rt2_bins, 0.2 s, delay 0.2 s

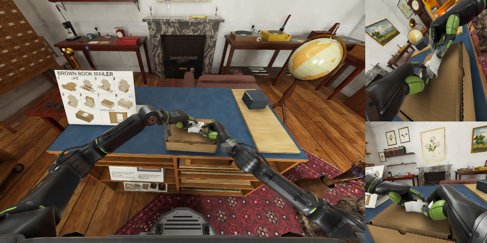R 457 -90 947, 43 69 -58, 88 -19 43, 0, tips 15 41 124, 16 54 125, 7 45 64, -10 43 57, -22 42 52. L 506 -13 907, 15 -25 -96, -49 82 -29, 0, tips 33 -78 95, 28 -111 120, 5 -40 64, -10 -38 59, -22 -37 55. Base. Head 0 47. Camera 100 0 1391, 68 0 -73, 0 -100 0

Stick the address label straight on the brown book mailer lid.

0 128 128 128 128 128 128 255 128 128 128 128 128 128 128 128 128 128 128 128 128 128 128 128 128 128 128 128 128 255 128 128 128 128 129 129 128 128 128 128 128 128 128 128 128 128 128 128 128 128
